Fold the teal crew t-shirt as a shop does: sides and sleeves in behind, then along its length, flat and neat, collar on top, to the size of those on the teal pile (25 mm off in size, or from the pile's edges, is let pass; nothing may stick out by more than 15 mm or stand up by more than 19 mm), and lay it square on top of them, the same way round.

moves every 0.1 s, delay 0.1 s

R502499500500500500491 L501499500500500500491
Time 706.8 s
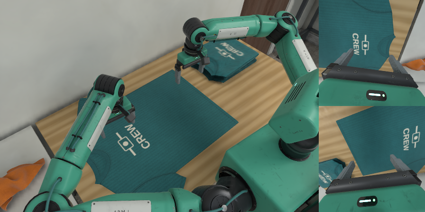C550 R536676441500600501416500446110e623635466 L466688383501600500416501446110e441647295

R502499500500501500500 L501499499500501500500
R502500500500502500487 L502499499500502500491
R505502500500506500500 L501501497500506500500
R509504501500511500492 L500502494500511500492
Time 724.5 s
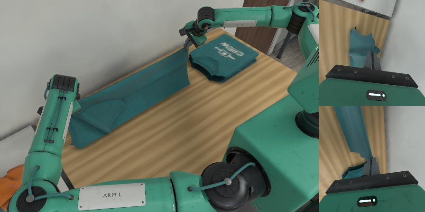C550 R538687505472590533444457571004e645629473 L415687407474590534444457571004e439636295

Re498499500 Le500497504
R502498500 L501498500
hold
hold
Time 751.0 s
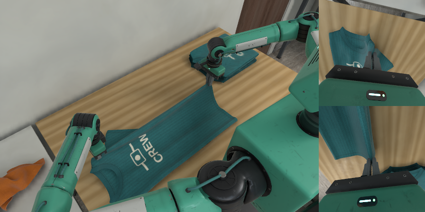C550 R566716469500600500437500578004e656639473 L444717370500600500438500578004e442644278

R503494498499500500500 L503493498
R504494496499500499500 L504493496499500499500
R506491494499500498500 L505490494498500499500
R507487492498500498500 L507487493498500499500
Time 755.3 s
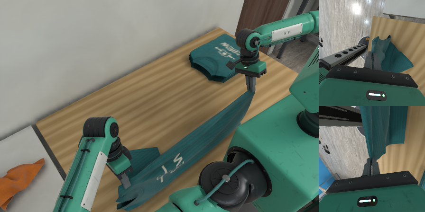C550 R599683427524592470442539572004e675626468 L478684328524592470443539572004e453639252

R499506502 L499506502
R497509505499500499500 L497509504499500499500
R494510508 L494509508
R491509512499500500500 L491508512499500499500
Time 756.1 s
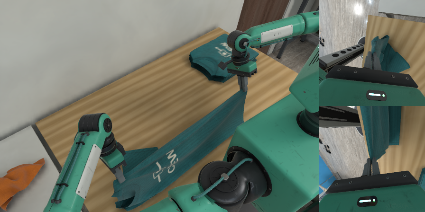C550 R594690434526591467443542571004e669629469 L472690335526591467443542571004e449640261

R490502513500500500500 L491501512499500500500e492498516
R493502510499500499500 L493502510499500500500e493501514
R496501506 L496501506e495501509
R498500502 L498499503e497500505
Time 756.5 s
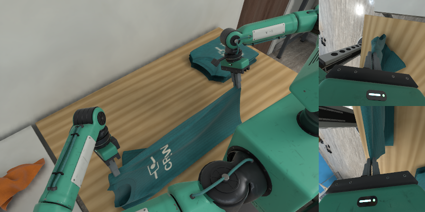C550 R589691439527590466444544570004e665628471 L468691341527590466444544570004e446639267

Le499499503
hold
R502500500
hold
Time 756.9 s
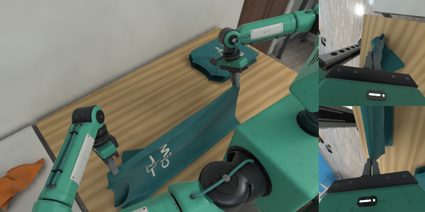C550 R588691440527590466444544570004e664629471 L467691342527590466444544570004e445639268

hold
hold
hold
hold
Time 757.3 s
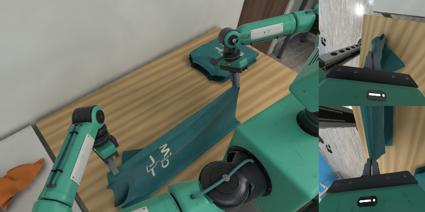C550 R588691440527590466444544570004e664629471 L467692342527590466444544570004e445639268

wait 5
R501500500 L501500500
R500501500 L500501500
R499504502 L499503502
R498507504 L498506504
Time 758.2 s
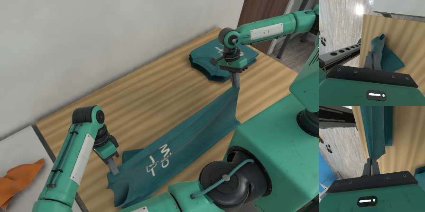C550 R588691440527590466444544570004e664629471 L467692342527590466444544570004e445639268

R496510506 L496510506499500499500
R495513507 L495514507
R494516509499500499500 L493516509
R494518509 L493517509
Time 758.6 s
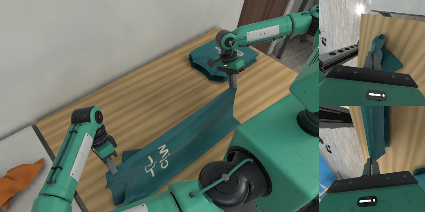C550 R586695443527590466444544570004e662631471 L465696344528589465444545570004e444640271

R493518510 L493517509499500500500
R493517510500500500500 L493517509
R493517510 L493517510
R494519509499500500500 L493518509500500500500
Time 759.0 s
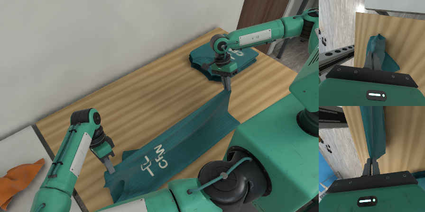C550 R583704448528589464445546570004e657635472 L461705349529589464445546569004e442642277

R494519509 L494518509
R493519509500500499500 L493518509500500500500
R493518509 L493518509499500499500e496503517
R493517509 L492517510
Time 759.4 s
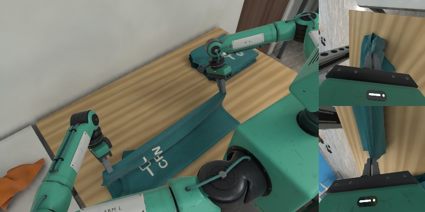C550 R579712452529588463445547569004e653640473 L458713354529588463445547569004e441645282

R492514511499500500500 L492514511
R491513512 L491512511
R490512513 L490511513499500500500
R490510514500500500500 L490510514
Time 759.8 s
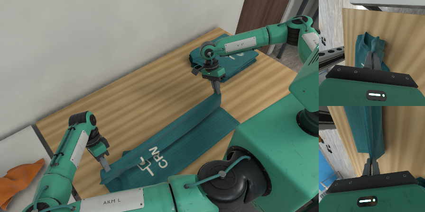C550 R575719457530588462445548568004e647644473 L454720358530588463445548569004e440646289

R489509514 L490508514
R490507513500500499500 L490506514500500500500
R492504511 L491504511
R494503508500500500500 L494503508500500500500
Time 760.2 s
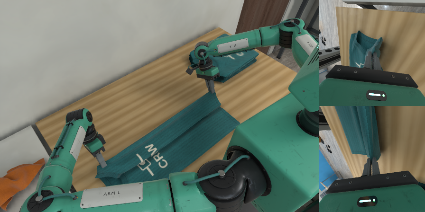C550 R571723462530587462446549568004e641647473 L449724364531587461446549568004e439649297

R497501505 L497501504
R500500502 L500499502
hold
hold
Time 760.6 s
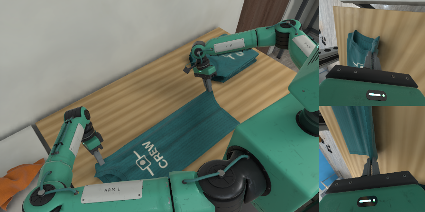C550 R568725466531587461446550568004e638647473 L447726367531587461446550568004e439650300

hold
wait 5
R500499501 L500499501
R499500503 L498500502
R496501506499500500500 L496501506499500499500
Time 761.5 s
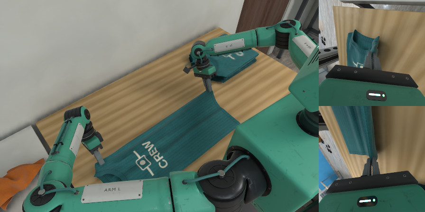C550 R568725466531587461446549568004e638648473 L446726368531587461446549568004e439650300

R493503509499500499500 L493502510
R491504512499500499500e479502498 L491503512499500499500e499501522
R490505513499499499500 L490505513498500499500
R490506513499499499500 L489505513
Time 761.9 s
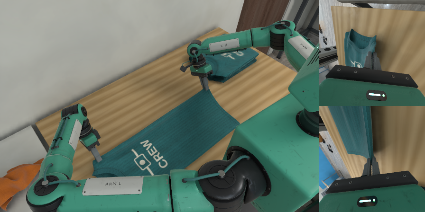C550 R564727471532586460447551567004e633648473 L443727372533586460447552567004e439650305

R491508513499500499500 L490507512499500500500
R492508512499500499500 L492507511499500500500
R493507510 L493507510499500499500
R496505506 L495504506
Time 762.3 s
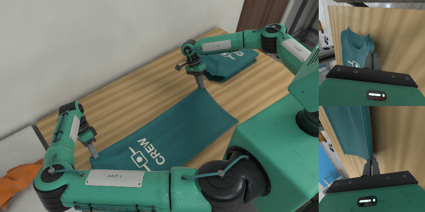C550 R559730476534584458447554566004e625651471 L438731378534584458447554566004e439653314

R499502502500500500500 L499502503
R501500500
hold
R501499500
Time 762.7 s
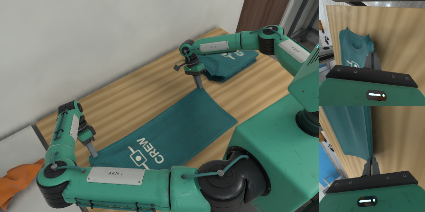C550 R558731477534584458447554566004e622653470 L437732379534584458447554566004e440654317

hold
hold
hold
hold
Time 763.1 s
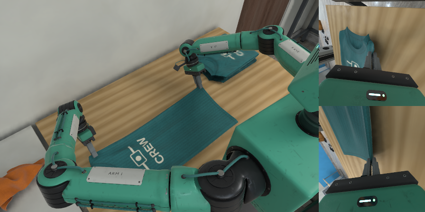C550 R558731478534584458447554566004e622653470 L437732379534584458447554566004e440654317

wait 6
R501501500 L500500500
R500502501499500500500 L499501501499500500500
R498506503 L498505503
R497509505499500499500 L498509505499501499500
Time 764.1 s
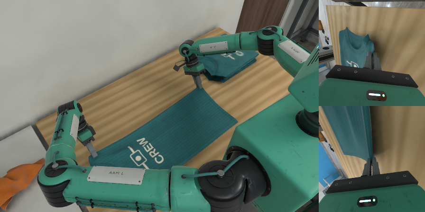C550 R558732478534584457447554565004e621653470 L436733380534584457447555565004e440654318

R497511505499500498500 L497511505498501499500
R498512504499500499500 L497511504498500499500
R499513503499500499500 L498511503
R499511502499500499500 L500510502499500500500
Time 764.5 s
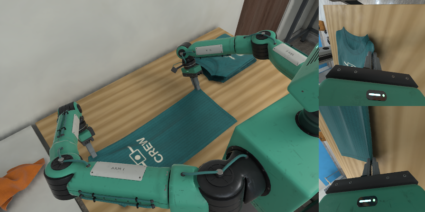C550 R556738480535582456449557564004e616657468 L435738382536582455449557564004e441657323

R500508501 L500507501
R501504501 L500504500
R501501500500500500500 L501501500
hold
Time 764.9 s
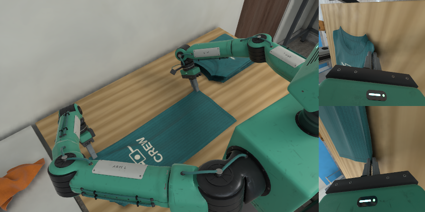C550 R556741481536582455449558564004e613660466 L434742383536582455449558564004e442660326

hold
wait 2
R502498500500500500510 L501498500499500499510
R502498500500500500519 L501497500499500499519
R501498500 L501497500
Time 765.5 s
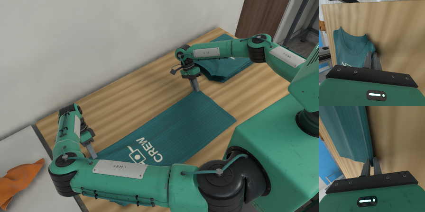C550 R556741481536581455449558564010e612660466 L434742383536581454449558563006e443660326

R500497500 L501497500
R499497501500500501500 L500497501501500500500
R499497503501500502500 L499496503502500501500
R497496505503500503500 L497495505503500502500
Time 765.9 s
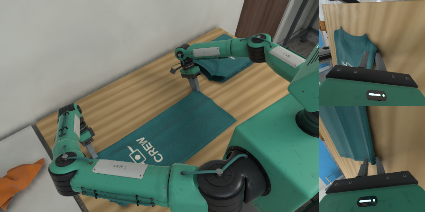C550 R555740482536582455449558564023e612660466 L434741383536581454450559563023e443660327

R496493506505500504500 L495493507504500504500
R495490507507500506500 L494490508507500506500e498490495
R495488508509500507500 L495487508510500508500e496488488
R496483507511500509500 L496482506511500509500e495487482
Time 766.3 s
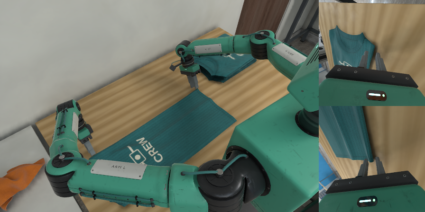C550 R553737485530588462445548568023e615657468 L431738387530587462446549568023e442657325

R497480505511500509500 L496480504511500509500e495487481
R499485503507500506500 L499485502507500506500
L501494501
R500500500
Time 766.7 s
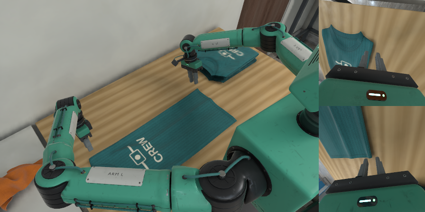C550 R551731487521594474441533574023e623649471 L430731388521594474441534574023e440651316

hold
R501499499500500500508 L501499499500500500508
R501498498500499501500 L502498499500501500500
R501498498500497501513 L503498500501503500509
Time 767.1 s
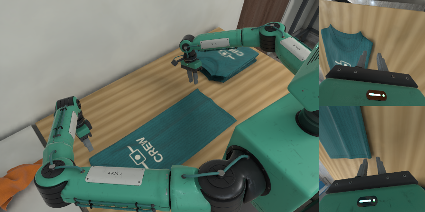C550 R551731487521594474441533573031e623649471 L430732389521594473442534574031e440652316

R499498496500493502500 L505497502502507500500
R496497493500488503510 L506496504503512500509
R495495488500485503500 L511495506504515500500
R494494482501484504500 L516494507504516500500
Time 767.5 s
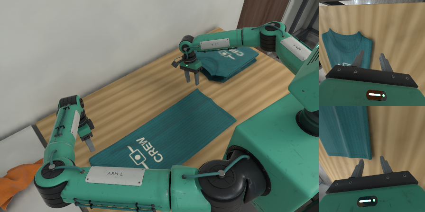C550 R550730485521595476432532567050e623649471 L431731390519595474450532580049e440651316

R493494475501483504500 L521493509504517499500
R493493470500483504500 L526493511504517499500
R493493465500483504500 L529493512504517500500e501498509
R494494462500483504500 L531493513504517500500e501497510
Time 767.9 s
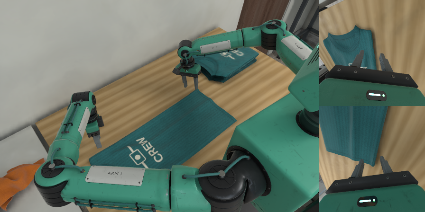C550 R546728473520596483414526545050e623647471 L441728394512596476475526593049e440651317

R496495460500483504500 L533494512504517499500e501498512
R496496460500483505500 L534496512504517499500
R495496460500483505500 L534496512505517500500
R496497460500483504500e491497498 L534497512504517500500
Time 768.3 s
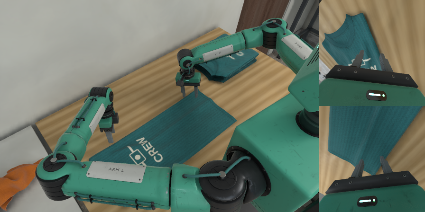C550 R543726456517598489404519521050e622645471 L455726400507598480501520598049e440650320

R496498460500484504500e487496497 L534498511504517499500
R496498461500484504500e488498497 L533498512504516499500
R496499460500483504500 L533499512504516499500
R495501460500483504500 L534500512504517499500
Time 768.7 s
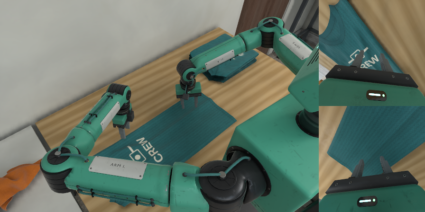C550 R540725439514599494401513496050e618643470 L469726405503599485526514596049e441650325

R495502460500483504500 L534502512504517500500
R495502460500483504500 L533503513505517500500e506502521
R494503460500483504500 L533504513505517499500
R493505461500483504500 L532505513504517499500
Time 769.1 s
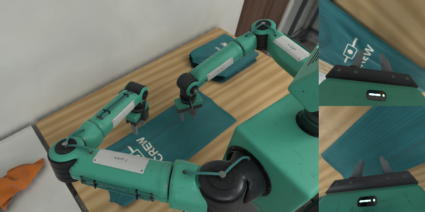C550 R538726422509600497405508470050e610645468 L484727410500600491550508586049e443652333

R491507462500483504500 L531508514504517500500
R490509463501484505500 L531509514504517500500
R490510466501485504500 L528510513504515499500
R489511471500487503500 L524511512504513499500
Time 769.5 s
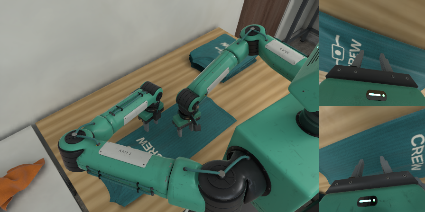C550 R533730405503600500415503447050e600648463 L497731416500600497570503571049e446655342

R489511478500491502500 L519510510503509500500
R491511484500495502500 L515509509501504500500
R493508489 L511507507500501500500
R495505494 L507505504
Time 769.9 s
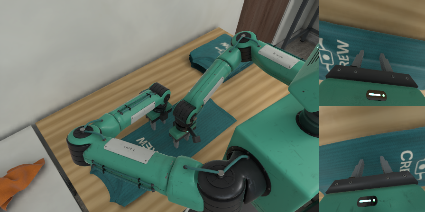C550 R528735396501600500422501437050e591652458 L505736420500600500578500563049e450658348

R498502496 L504502502
R500501498
L502500500
Le500497502
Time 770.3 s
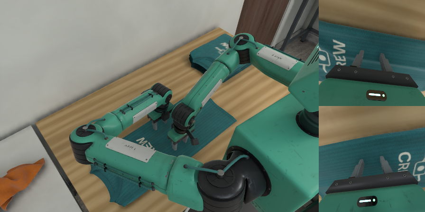C550 R527736395500600500422500438050e589653456 L506737421500600500578500563049e451659350

L501499500
hold
R501500499 L501500499
R501503499 L501503499
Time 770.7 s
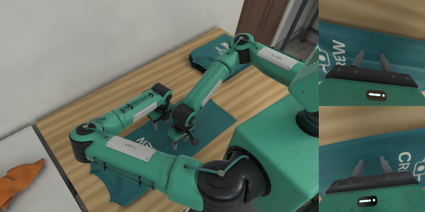C550 R527737395500600500422500438050e589653457 L506737421500600500578500563049e451658350

R501507500 L501507499
R501509500 L501509500
R501508500 L501509500
R501506500 L501507500
